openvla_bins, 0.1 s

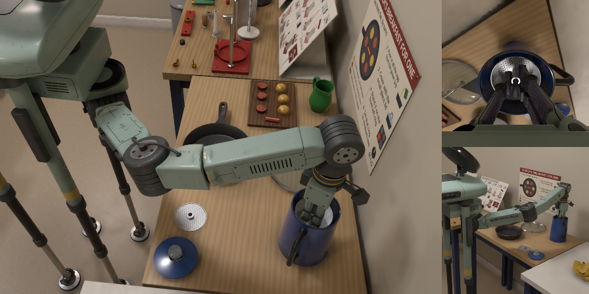R 209 151 840, -1 66 75, -54 63 -56, 13. Base. Camera 868, 1 -66 -75

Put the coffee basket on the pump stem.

128 128 128 128 128 128 68 128 128 128
